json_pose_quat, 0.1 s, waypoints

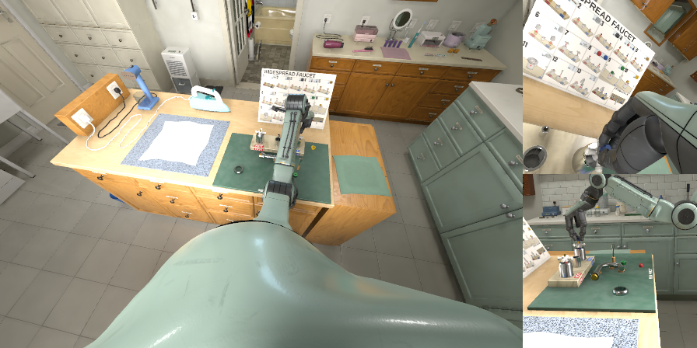R 731 -322 143, -3 -4 -100, 72 -69 1, 8, tips 19 40 149, 31 65 149, 9 69 150, -13 52 68. Camera 100 -13 762, 55 -10 -83, -18 -98 0
{"arm": {"position": [0.731, -0.322, 0.143], "rotation": [0.013, 0.920, 0.392, -0.020], "gripper": 0.008, "thumb": [0.019, 0.040, 0.149], "index": [0.031, 0.065, 0.149], "middle": [0.009, 0.069, 0.150], "ring": [-0.013, 0.052, 0.068]}}

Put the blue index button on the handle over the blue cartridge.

{"arm": {"position": [0.732, -0.323, 0.134], "rotation": [0.012, 0.920, 0.392, -0.021], "gripper": 0.000, "thumb": [0.020, 0.049, 0.147], "index": [0.030, 0.062, 0.149], "middle": [0.008, 0.064, 0.148]}}
